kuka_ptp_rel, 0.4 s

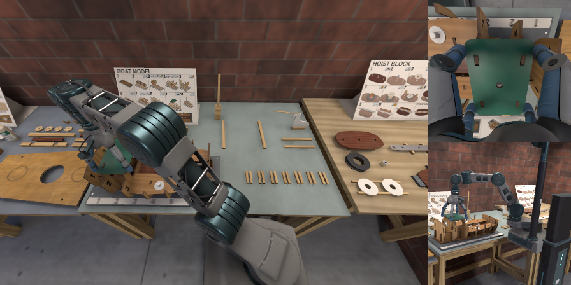R joints -59 -1 29 73 2 79 13, 377 524 141, 1 0 -100, 71 70 0, 153, tips 0 -86 158, 86 0 158, 0 86 158, -86 0 159. Torso joints 579. Base. Head 0 52. Camera 16 164 665, 62 0 -78, 0 -100 0

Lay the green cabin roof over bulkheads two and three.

PTP_REL {A1 0.00, A2 -0.01, A3 0.20, A4 0.70, A5 -0.12, A6 -0.88, A7 0.14}
GRIP(138.0)
